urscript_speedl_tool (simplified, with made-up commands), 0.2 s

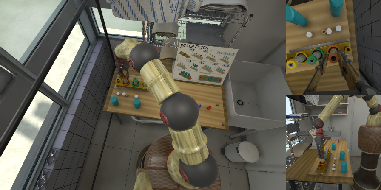R -143 930 620, 0 100 -1, -95 1 31, 35. Base. Camera 1069, 0 90 44, 100 0 0

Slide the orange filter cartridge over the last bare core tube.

speedl(in_tool([-0.001, 0.000, 0.053, 0.00, 0.00, 0.00]), a=5)
rq_move(255)
set_base([0.000, 0.000, 0.00])
